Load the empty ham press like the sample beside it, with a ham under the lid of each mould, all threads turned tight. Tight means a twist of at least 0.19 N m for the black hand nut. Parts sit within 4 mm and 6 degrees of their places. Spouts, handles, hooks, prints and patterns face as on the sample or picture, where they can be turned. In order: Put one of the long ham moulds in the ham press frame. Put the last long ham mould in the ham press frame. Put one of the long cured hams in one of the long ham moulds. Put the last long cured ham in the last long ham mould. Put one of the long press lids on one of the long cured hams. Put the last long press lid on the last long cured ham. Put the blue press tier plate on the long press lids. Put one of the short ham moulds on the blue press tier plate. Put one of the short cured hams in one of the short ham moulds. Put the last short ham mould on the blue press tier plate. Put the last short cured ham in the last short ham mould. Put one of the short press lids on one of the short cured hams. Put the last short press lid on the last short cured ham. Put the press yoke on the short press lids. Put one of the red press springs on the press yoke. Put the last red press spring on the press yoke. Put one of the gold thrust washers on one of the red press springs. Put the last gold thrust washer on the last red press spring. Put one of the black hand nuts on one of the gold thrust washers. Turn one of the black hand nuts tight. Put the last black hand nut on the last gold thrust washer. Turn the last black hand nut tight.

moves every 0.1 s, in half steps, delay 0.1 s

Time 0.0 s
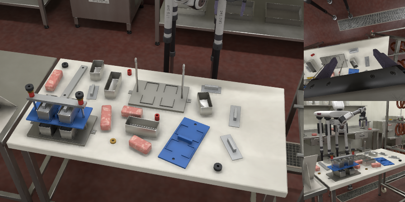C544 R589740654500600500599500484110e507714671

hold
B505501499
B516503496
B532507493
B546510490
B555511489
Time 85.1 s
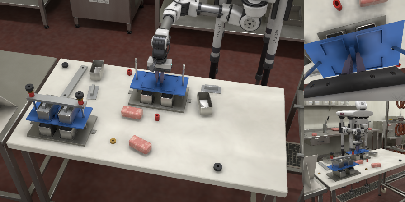C544 R508807609500600500402500521012e535752695

hold
hold
R500498500
hold
hold
hold
R500500500500500500511
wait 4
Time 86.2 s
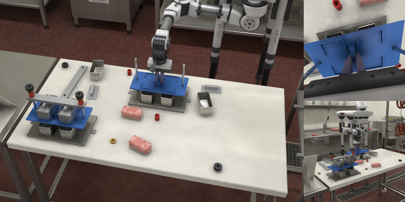C544 R508808609500600500402500521014e535753695

hold
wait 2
R500486500
R501468498
R503440490500498500500
R506422475500494500500
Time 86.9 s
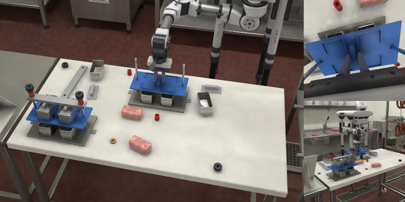C544 R508805609500600500402500521023e535751695

R515428444500490500500
R525450417500490500540
R542472407502490501540
R557486413502490501540
R583492439500488500540
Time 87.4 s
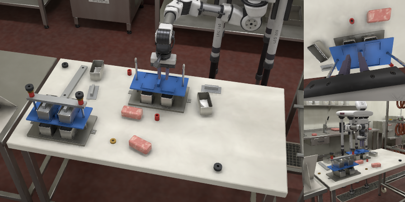C544 R513790593500600500401500514023e535743680

R602496465498488499540
R610496490500488500540
R613498504500490500530
R613508514500490500500
R609520516498488499500
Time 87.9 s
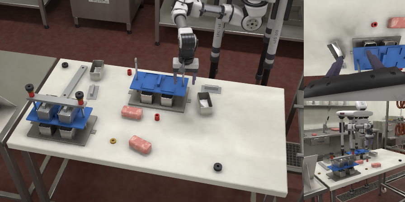C544 R539789585499600500400499503079e536741675

R596544517501488498500
R579566513501490498500
R553582508501490498500
R528584505498492499500e492548501
R510566503
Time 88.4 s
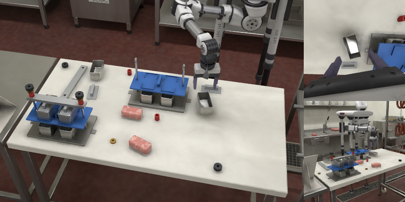C544 R561801589499600501400499494082e535745675

R503542502500498500500
R500522500
R500512500
hold
hold
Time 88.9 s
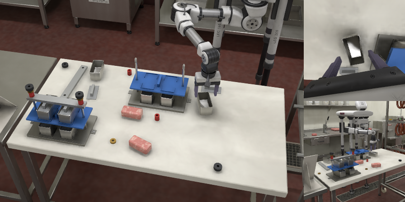C544 R562812589499600500400499491082e534751675

hold
R498510499
R497520500
R500526500501500498500
R500528500
R500530500
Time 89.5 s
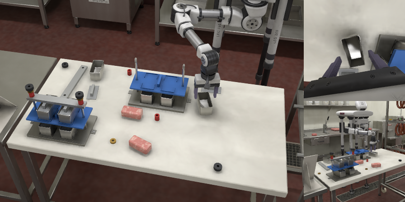C544 R562815589500600501400500491082e534753675

R500528500
R500526500
R500524500
R500520500
R500512500
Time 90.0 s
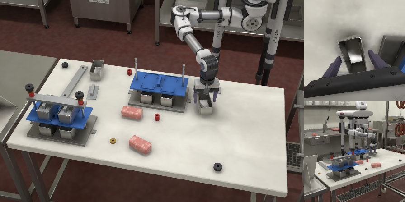C544 R562822589500600501400500491082e533756674

hold
hold
R500500500500502500464
hold
hold
